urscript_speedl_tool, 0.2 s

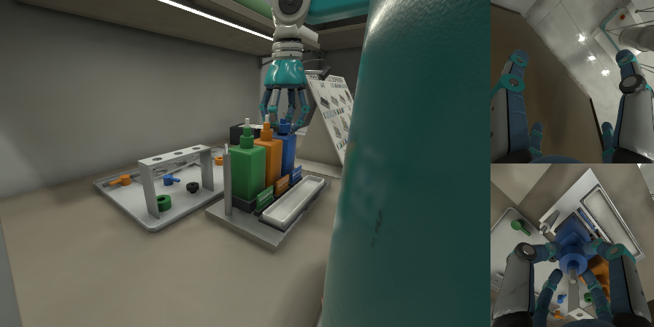R 82 73 443, 0 100 -1, -56 -1 -83, 42, tips 0 -28 124, 28 0 123, 0 27 123, -28 0 123. L -444 -58 -292, 0 100 0, 51 0 86, 126, tips 0 73 123, 73 0 123, 0 -73 123, -73 0 123. Base. Head -60 20. Camera 220, 0 35 94, 100 0 0

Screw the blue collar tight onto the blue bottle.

speedl(in_tool([0.002, -0.002, 0.000, -0.01, -0.01, -2.04]), a=5) # right
rq_move(168) # right
set_thumb([0.000, 0.000, 0.000]) # right
set_index([0.000, 0.000, 0.000]) # right
set_middle([0.000, 0.000, 0.000]) # right
set_ring([0.000, 0.000, 0.000]) # right
speedl(in_tool([0.000, 0.000, 0.000, 0.00, 0.00, 0.00]), a=5) # left
rq_move(0) # left
set_thumb([0.000, 0.000, 0.000]) # left
set_index([0.000, 0.000, 0.000]) # left
set_middle([0.000, 0.000, 0.000]) # left
set_ring([0.000, 0.000, 0.000]) # left
set_base([0.000, 0.000, 0.00])
set_head([0.00, 0.00])
